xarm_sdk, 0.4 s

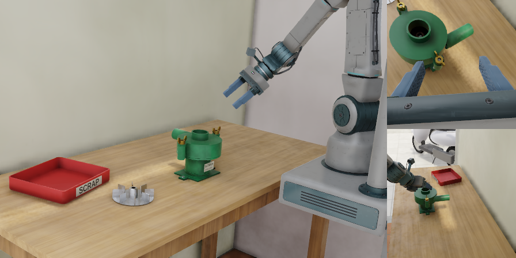R 462 59 236, 51 50 -70, 83 -52 23, 78. Base. Camera -473 1437 574, 60 -76 -26, -77 -63 6
arm.set_servo_cartesian([462.5, 59.5, 236.4, 161.7, -42.8, 70.6])
arm.set_gripper_position(602)
base.move(0.0, 0.0, 0.0)

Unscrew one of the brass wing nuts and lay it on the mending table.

arm.set_servo_cartesian([467.0, 128.5, 235.5, 164.3, -29.9, 81.4])
arm.set_gripper_position(424)
base.move(-0.1, 0.0, 0.0)
